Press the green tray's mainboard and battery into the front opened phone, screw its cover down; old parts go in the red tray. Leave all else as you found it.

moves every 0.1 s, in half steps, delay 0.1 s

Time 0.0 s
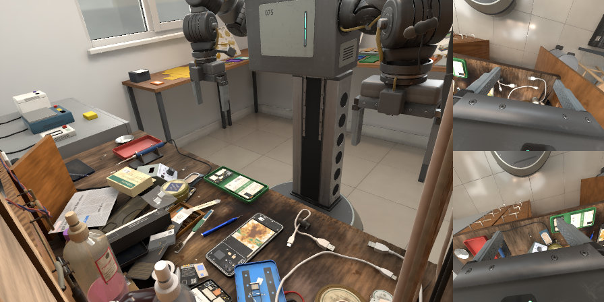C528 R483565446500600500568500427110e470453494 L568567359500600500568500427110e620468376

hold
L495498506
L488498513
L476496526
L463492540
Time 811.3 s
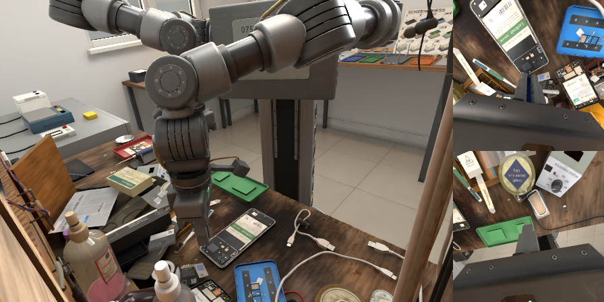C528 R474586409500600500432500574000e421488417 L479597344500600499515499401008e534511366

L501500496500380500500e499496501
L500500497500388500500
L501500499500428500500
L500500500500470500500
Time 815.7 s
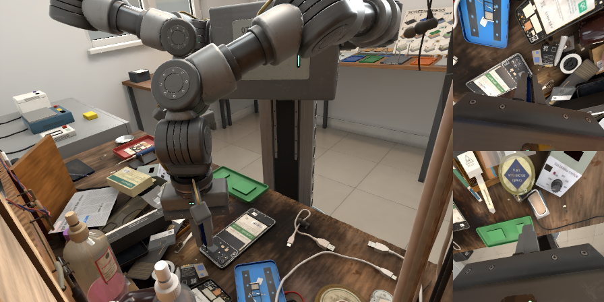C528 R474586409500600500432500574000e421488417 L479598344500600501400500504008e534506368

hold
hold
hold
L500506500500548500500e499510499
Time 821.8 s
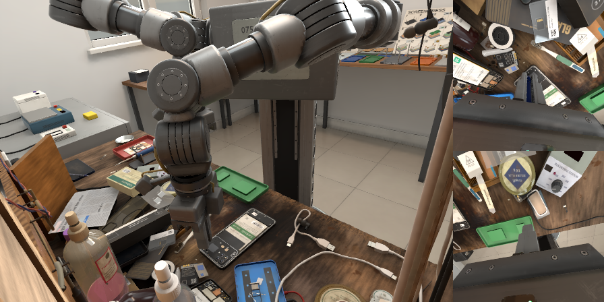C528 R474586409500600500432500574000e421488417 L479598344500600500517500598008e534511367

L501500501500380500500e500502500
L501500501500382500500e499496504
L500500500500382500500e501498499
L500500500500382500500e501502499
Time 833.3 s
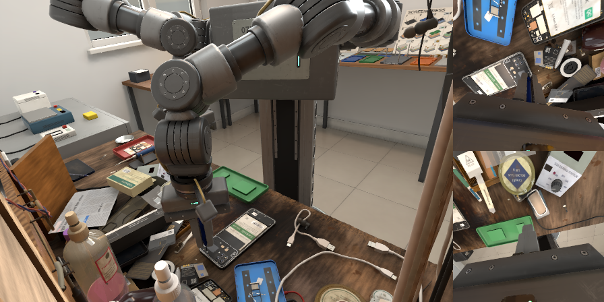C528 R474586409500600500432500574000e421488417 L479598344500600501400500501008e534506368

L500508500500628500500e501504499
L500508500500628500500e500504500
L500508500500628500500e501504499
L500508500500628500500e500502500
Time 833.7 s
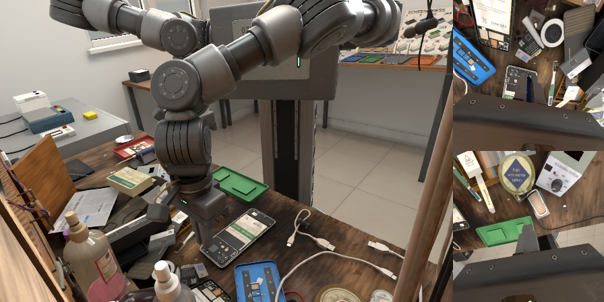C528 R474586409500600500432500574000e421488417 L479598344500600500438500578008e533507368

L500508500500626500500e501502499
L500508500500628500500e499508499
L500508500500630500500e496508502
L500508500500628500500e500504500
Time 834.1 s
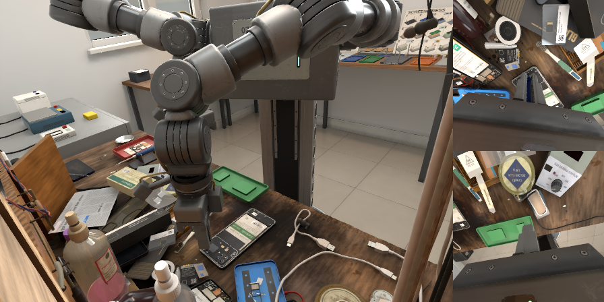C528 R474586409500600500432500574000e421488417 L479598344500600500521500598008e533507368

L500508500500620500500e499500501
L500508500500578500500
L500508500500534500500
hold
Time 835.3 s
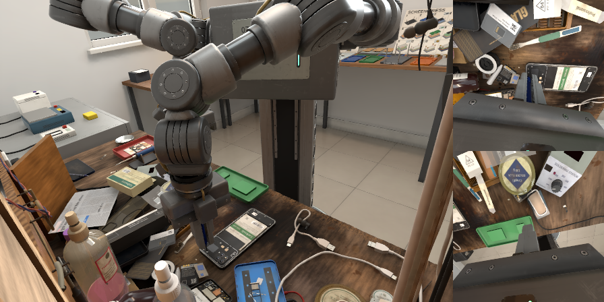C528 R474586409500600500432500574000e421488417 L479598344500600500584500555008e533506368

L500500500499388501500
L501500501500382500500
L500500500500380500500
L500500500500382500500e499510501
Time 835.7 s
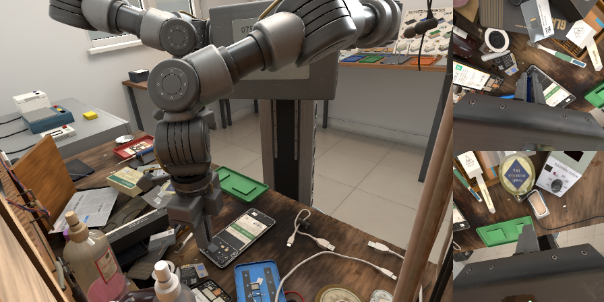C528 R474586409500600500432500574000e421488417 L479598344500600500527500596008e534510367

L500500500500382500500
L500498500500384500500e501500499
L501500501500382500500e501498499
L500500500500382500500e500496500
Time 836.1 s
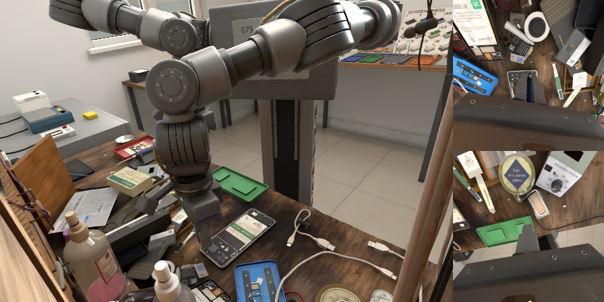C528 R474586409500600500432500574000e421488417 L479598344500600500446500584008e534513366

L500500500500380500500e500498500
L500500500500380500500e500498500
L500498500500382500500e500494503
L501500501500384500500
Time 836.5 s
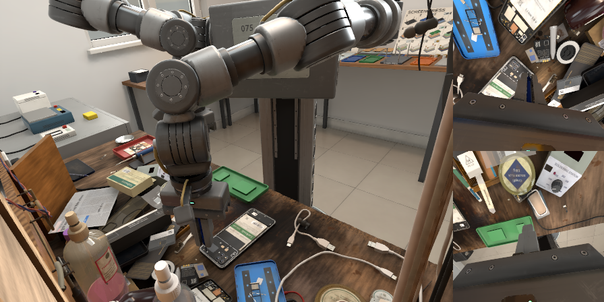C528 R474586409500600500432500574000e421488417 L479598344499600500400500505008e534512366

L501500501500382500500e501506499
L500500500501380501500e500498500
L500502500500382500500e497494503
L500500500500384500500e497498503
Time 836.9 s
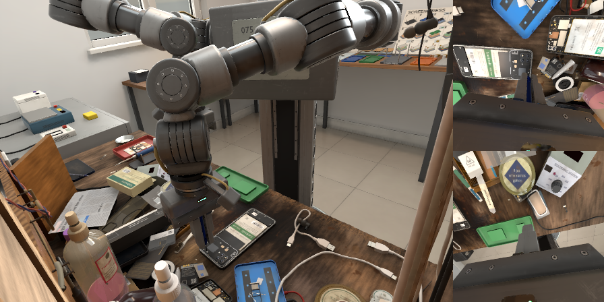C528 R474586409500600500432500574000e421488417 L479598344499600500423499437008e534512366

L500498500500382500500e497498503
L500500500501380501500e500502500
L501502501500380500500e499500501
L500500500500382500500e497498503
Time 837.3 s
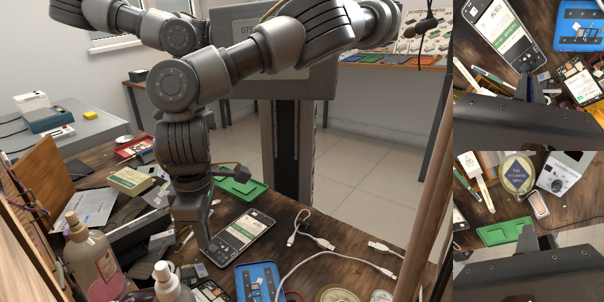C528 R474586409500600500432500574000e421488417 L479598344500600500495500400008e534512367

L500500500500382500500e497500503
L500500500500388500500
L500502500500428500500
L501506501
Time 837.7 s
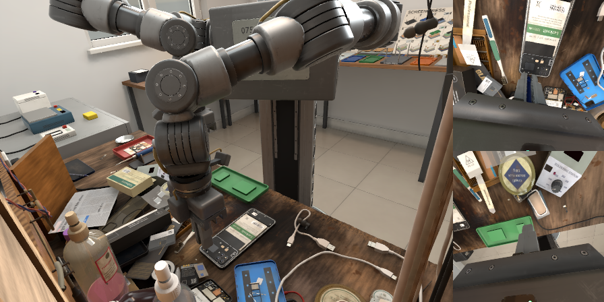C528 R474586409500600500432500574000e421488417 L479598344500600500570499429008e533512367

hold
hold
hold
L500506500501508501500
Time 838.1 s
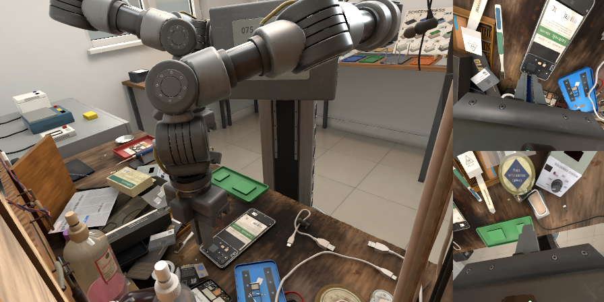C528 R474586409500600500432500574000e421488417 L479598344500600499579499439008e534513367

L500506500500516500500
L501508501500522500500
L500508500500532500500
L500508500501566499500
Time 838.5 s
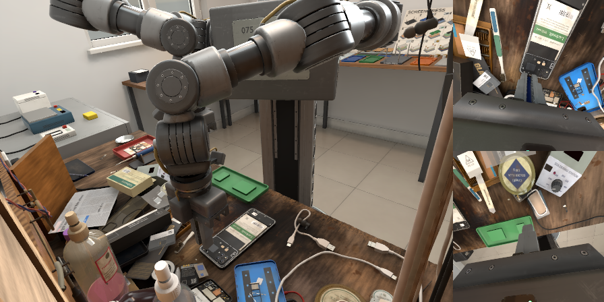C528 R474586409500600500432500574000e421488417 L479598344500600499572500430008e534513367

L500508500501602499500e496480504
L500508500500624500500e497472506
L501508501500630500500e499478504
L501508501500628500500e501488501
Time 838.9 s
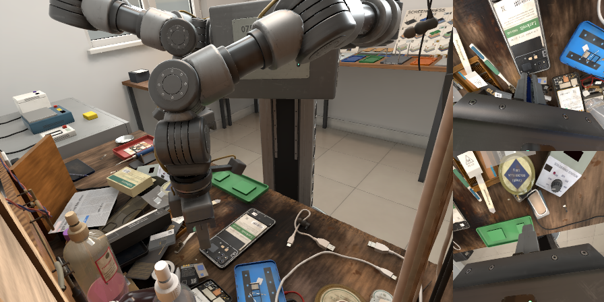C528 R474586409500600500432500574000e421488417 L479598344500600500510500400008e534509367

L501508501500628500500e500500500
L500508500500628500500e500502500
L500508500500628500500e500504500
L501508501500628500500e500504500
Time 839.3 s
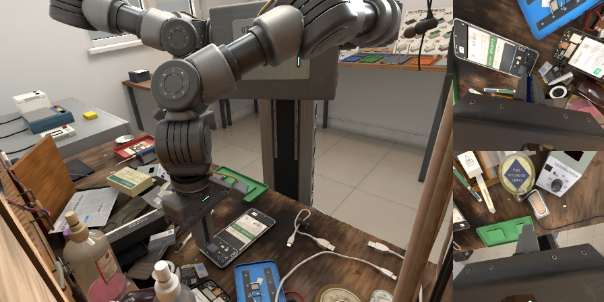C528 R474586409500600500432500574000e421488417 L479598344499600500429500430008e534507367

L501508501500628500500e496506502
L500508500500628500500e496508502
L500508500500628500500e497506500
L501508501500628500500e500504500
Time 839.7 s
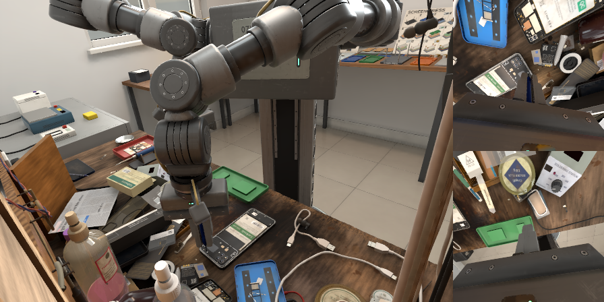C528 R474586409500600500432500574000e421488417 L479598344500600501401500512008e534507368

L500508500500628500500e500502500
L500508500500630500500e500504500
L500508500500628500500e500502500
L501508499500628500500e500500500
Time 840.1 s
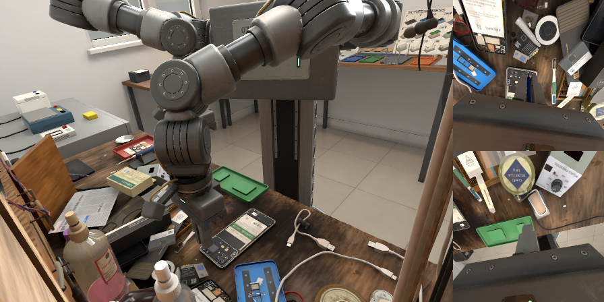C528 R474586409500600500432500574000e421488417 L479598344500600500456500590008e533507368

L501508499500630500500e500502500
L500508500500630500500e496508502
L500508500499628499500e497510500
L500508500500628500500e501502499
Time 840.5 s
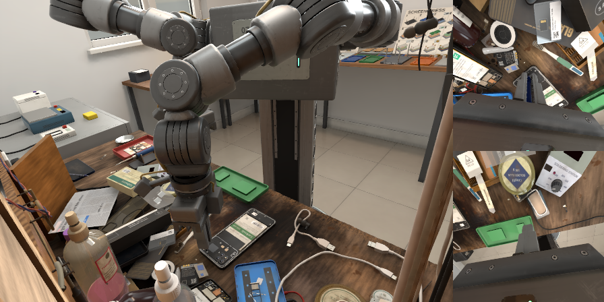C528 R474586409500600500432500574000e421488417 L479598344500600500532500595008e533507368

L501508499500620500500e501502499
L501508499500580500500e501502499
hold
hold
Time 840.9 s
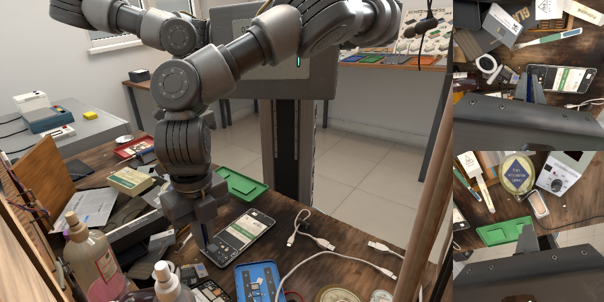C528 R474586409500600500432500574000e421488417 L479598344500600500584500554008e533507368

hold
L501504499
L501500499500496500500
L501498499500456500500
L501498501500412500500
L501500501501386499500
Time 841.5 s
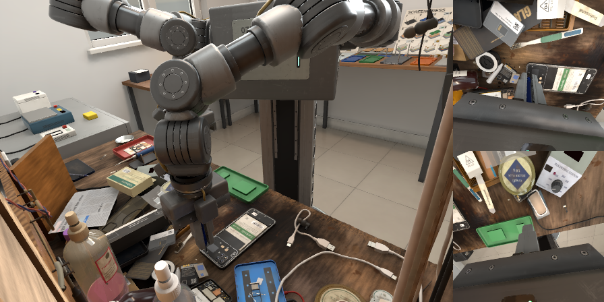C528 R474586409500600500432500574000e421488417 L479598343500600500578500563008e534507367

L500500500500382500500
L500500500500384500500
L500500500500382500500e500506500
L501500501501382499500e497494503
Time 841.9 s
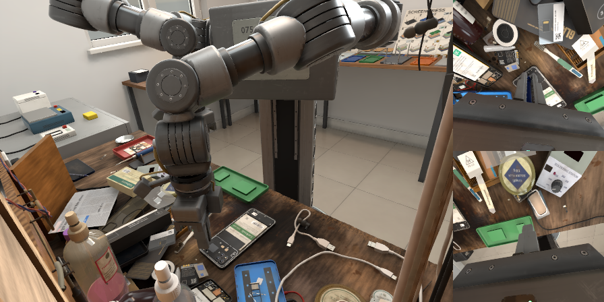C528 R474586409500600500432500574000e421488417 L479598344500600500507500600008e534512366

L500498500499382499500e497492503
L499500501500382500500e501500499
L500500500500382500500e501502499
L500500500500382500500e500502500
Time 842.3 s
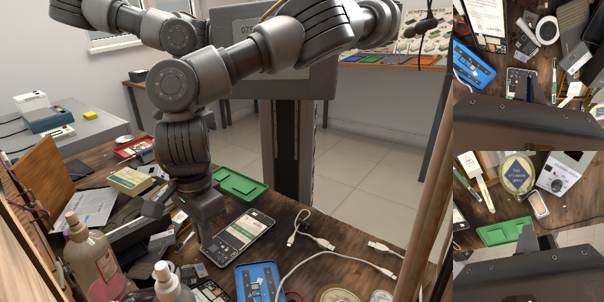C528 R474586409500600500432500574000e421488417 L479598344500600500430500571008e534512367

L500500500500382500500e501502499
L500500503500382500500e503502497
L501500501500382500500e503500497
L500500500500384500500e501498499
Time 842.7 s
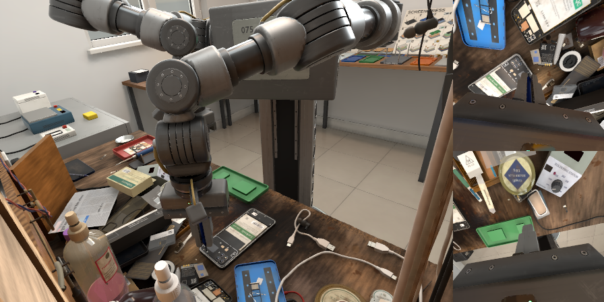C528 R474586409500600500432500574000e421488417 L479598344500600500400500495008e534512366

L501500499500380500500e500500500
L500500500500380500500e500502500
L500500500500382500500e500500500
L500500500500384500500e500502500
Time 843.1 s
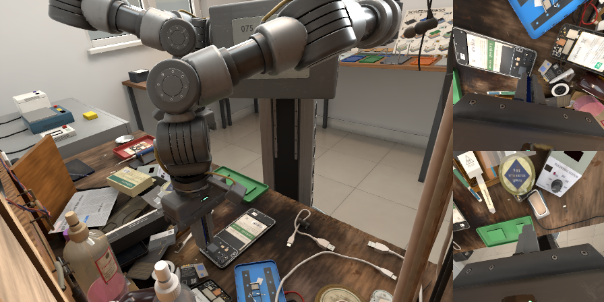C528 R474586409500600500432500574000e421488417 L479598344499600500438499422008e534512366

L500498500500380500500e500498500
L500500500500382500500e497496503
L501500501501382499500e497500500
L500500500500382500500e497500503
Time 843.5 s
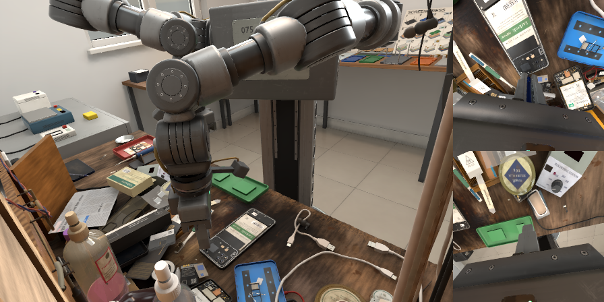C528 R474586409500600500432500574000e421488417 L479598344500600499516499401008e534512366

L500500500500390500500e499498501
L500502500500426500500
L500504500
L501506501
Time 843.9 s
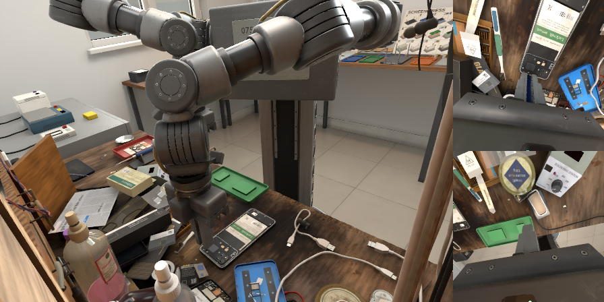C528 R474586409500600500432500574000e421488418 L479598344500600500577499437008e533512367

hold
hold
L500506500500508500500
L500506500500516500500
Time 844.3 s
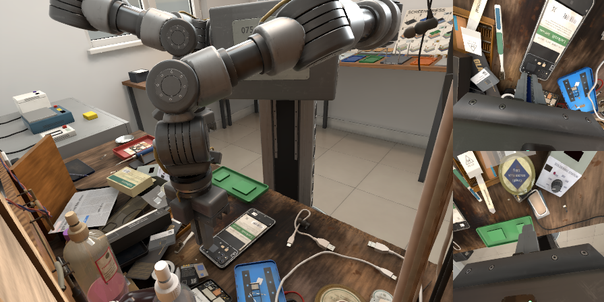C528 R474586409500600500432500574000e421488417 L479598344500600499579500438008e534512367

L500506500500522500500
L500508500500530500500
L500508500500560500500
L500508500500592500500
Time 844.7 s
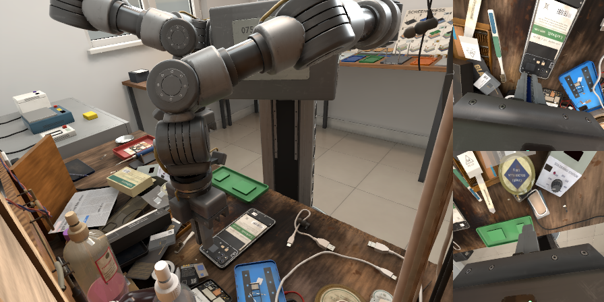C528 R474586409500600500432500574000e421488417 L479598344500600499569500428008e534511367

L500508500501608499500
L500508500501614499500
L500508500500614500500e497492503
L500508500500614500500e501500499
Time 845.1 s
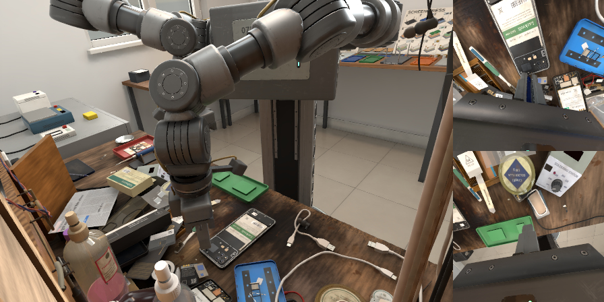C528 R474586409500600500432500574000e421488417 L479598344500600500507500400008e533508368

L500508500500614500500e501502499
L500508500500612500500e501504499
L500508500500612500500e501502499
L500508500500614500500e501502499
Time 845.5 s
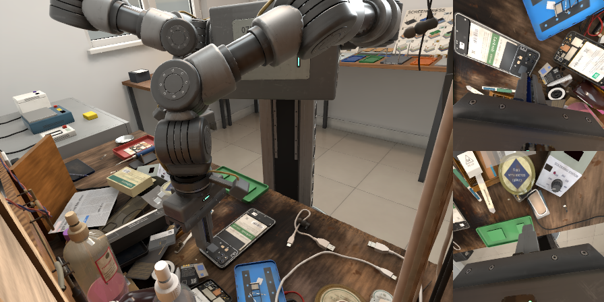C528 R474586409500600500432500574000e421488417 L479598344500600500434500425008e534507368

L500508500500614500500e501504499
L500508500500606500500e501502499
L500508500500570500500e501502499
L500508500500530500500e497508500
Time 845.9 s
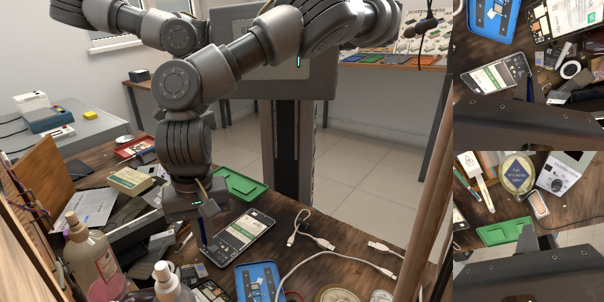C528 R474586409500600500432500574000e421488417 L479598344499600500400500492008e534507368

Le500504500
hold
hold
hold
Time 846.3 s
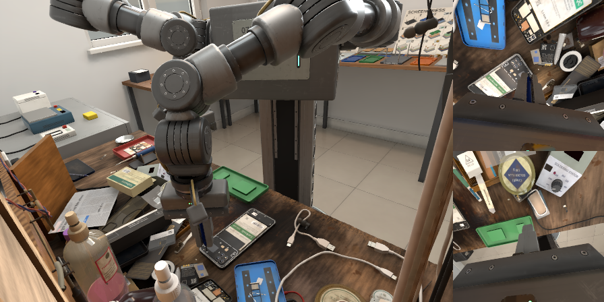C528 R474586409500600500432500574000e421489418 L479598344499600500400499505008e534506368

hold
hold
hold
L500508500500548500500e499510499
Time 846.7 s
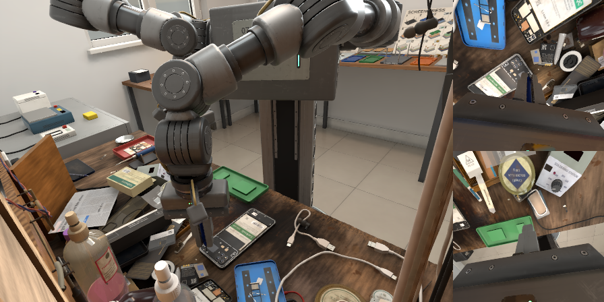C528 R474586409500600500432500574000e421488418 L479598344499600500400499505008e534506368

L500508500500594500500e497508500
L500508500500616500500e496508502
L500508500500620500500e500504500
L500508500500622500500e501504499
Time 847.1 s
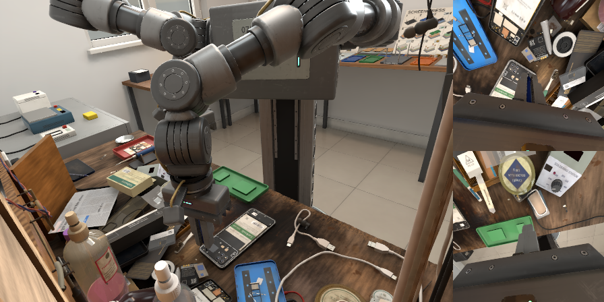C528 R474586409500600500432500574000e421488417 L479598344500600500415500553008e534507368

L500508500500620500500e501504499
L500508500500620500500e496508502
L500508500500622500500e496508502
L500508500500620500500e501504499
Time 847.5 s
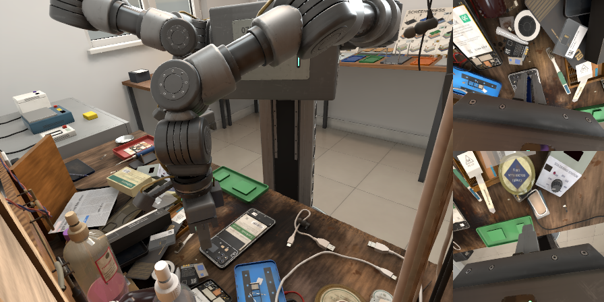C528 R474586409500600500432500574000e421488417 L479598344500600500484500599008e533507368

L500508500500622500500e501504499
L500508500500622500500e501502499
L500508500500612500500e500500500
L500508500500574500500e499500501
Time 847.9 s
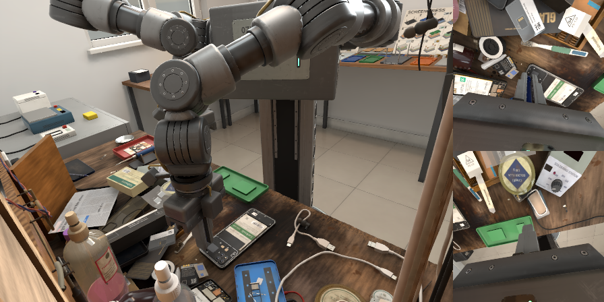C528 R474586409500600500432500574000e421488417 L479598344500600500563500577008e533507368

hold
hold
hold
hold
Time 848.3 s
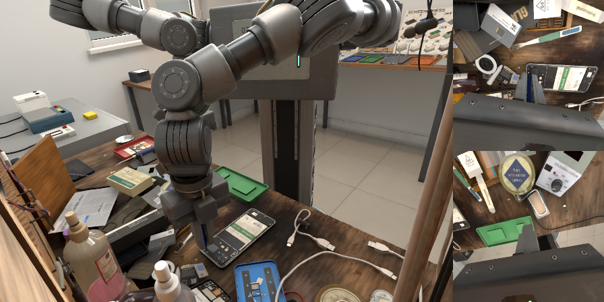C528 R474586409500600500432500574000e421488417 L479598344500600500584500554008e533506368

hold
hold
L500502500
L500498500500494500500
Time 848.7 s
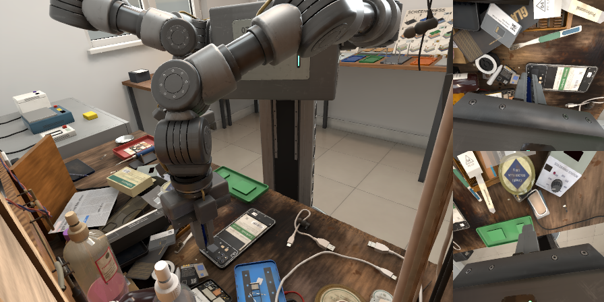C528 R474586409500600500432500574000e421488417 L479598344500600500584500554008e533506368

L500498500500456500500
L500498500500412500500
L501500501500388500500
L501500501500380500500
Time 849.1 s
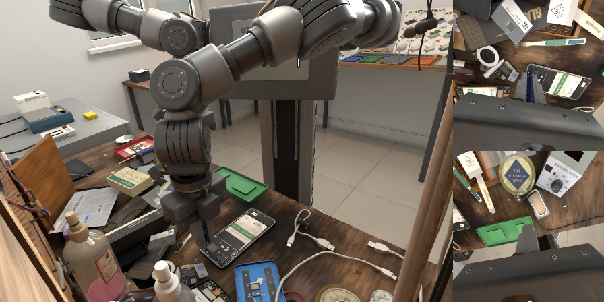C528 R474586409500600500432500574000e421488418 L479598344500600500565500576008e534508367

L500500500500380500500
L500500500501382499500e497508500
L500500500500384500500
L500498500500384500500e501500499
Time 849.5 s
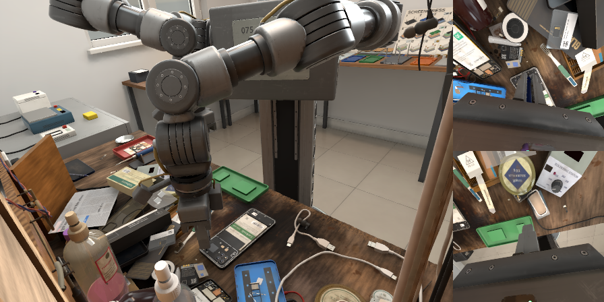C528 R474586409500600500432500574000e421488418 L479598344500600501485499599008e534512367

L501500501500382500500e503500497
L500500500500382500500e501496499
L500500500500382500500e501500499
L500500500500380500500e501498499
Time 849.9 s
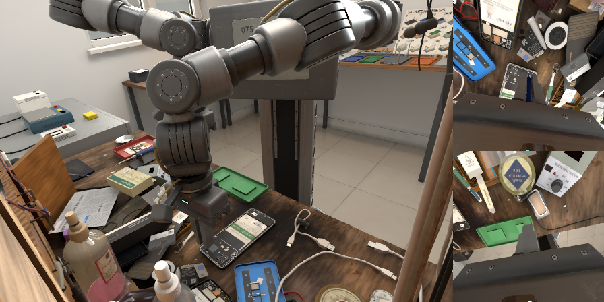C528 R474586409500600500432500574000e421488417 L479598344500600500417500556008e534512366

L500500500500382500500e500498500
L500500500500382500500e500500500
L500500500500382500500e500500500
L501500501500380500500e500504500
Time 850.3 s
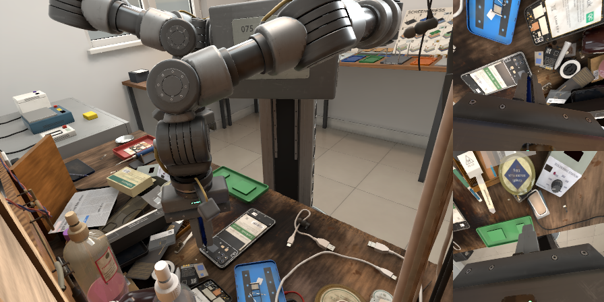C528 R474586409500600500432500574000e421488417 L479598344499600500403499475008e534512366

L500498500500382500500e500498500
L500500500500382500500e499498501
L500502500500382500500e499500501
L500498500501382501500e500498500
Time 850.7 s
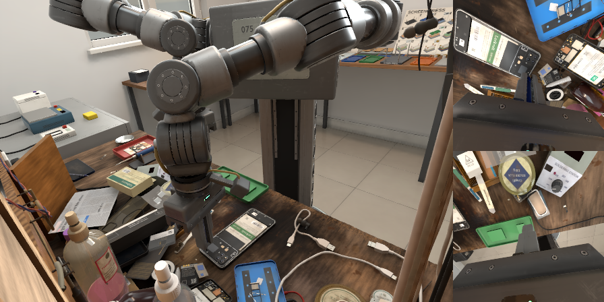C528 R474586409500600500432500574000e421489417 L479598344500600499455499411008e534512366

L500500500501380501500e500498503
L500500500500380500500e497502503
L501502501501382499500e499506499
L500500500500390500500e499496501
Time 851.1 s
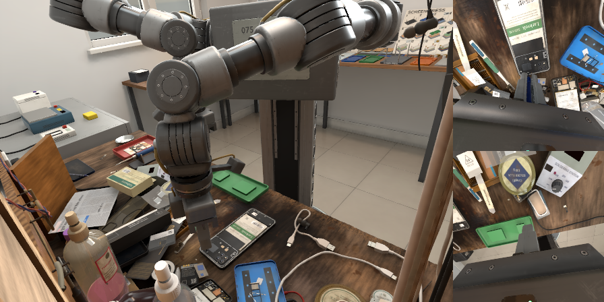C528 R474586409500600500432500574000e421488417 L479598344500600499546500411008e534512367

L501506501500426500500
L500504500
L500504500
hold
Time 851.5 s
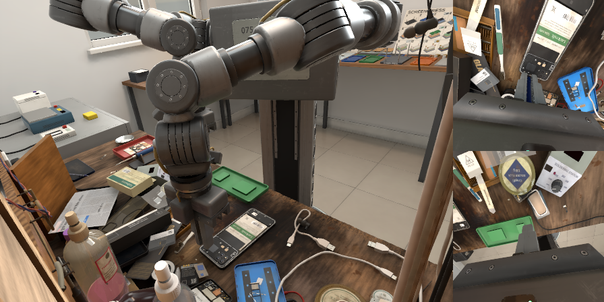C528 R474586409500600500432500574000e421488417 L479598344500600499579500438008e534512367

hold
hold
hold
hold
L500506500500508500500
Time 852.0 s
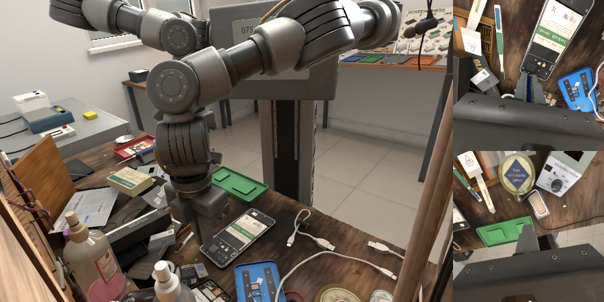C528 R474586409500600500432500574000e421488417 L479598344500600500579500438008e534512367

L500506500500516500500
L500506500500522500500
L500508500500530500500
L500508500500564500500
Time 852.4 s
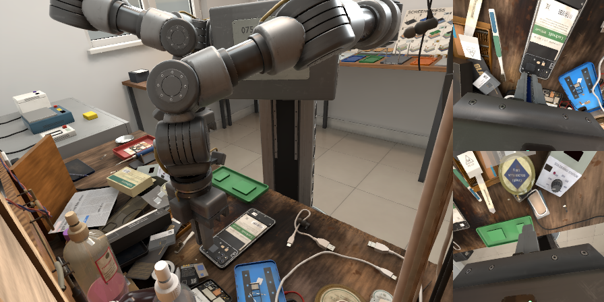C528 R474586409500600500432500574000e421488417 L479598344500600499571500430008e534512367

L500508500500602500500
L500508500501622499500
L500508500501628499500
L500508500500628500500e499496501
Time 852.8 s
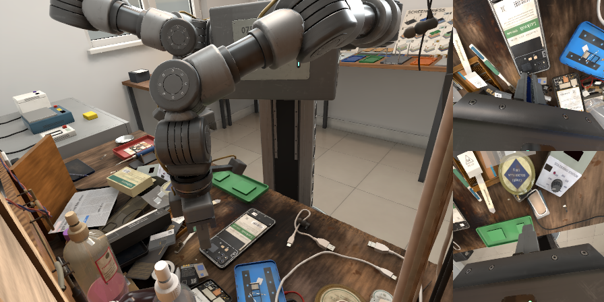C528 R474586409500600500432500574000e421488417 L479598344500600500499500400008e533507368

L500508500500628500500e501502499
L500508500500628500500e503504497
L500508500500630500500e501502499
L500508500500626500500e501502499
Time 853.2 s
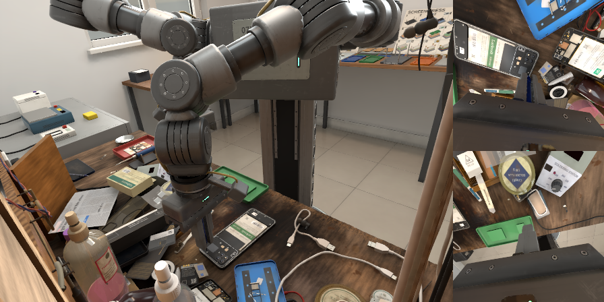C528 R474586409500600500432500574000e421488417 L479598344499600500428500430008e534507368

L500508500500626500500e501504499
L500508500500628500500e501504499
L500508500500628500500e496510502
L500508500500626500500e496508502
